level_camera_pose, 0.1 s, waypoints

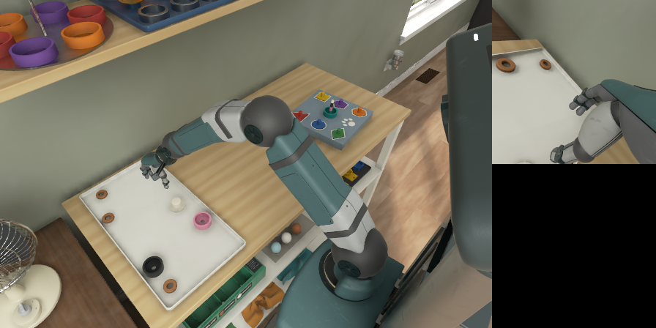R -307 812 715, -3 100 0, -80 -2 60, 67, tips 15 6 125, 24 87 126, 6 88 125. Base. Camera 898, -1 72 69, 100 2 0
R423703429497600500420498560067t500500500i500500500m500500500 B500500500

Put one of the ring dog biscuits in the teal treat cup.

R401704415496600497418498557067t500499500
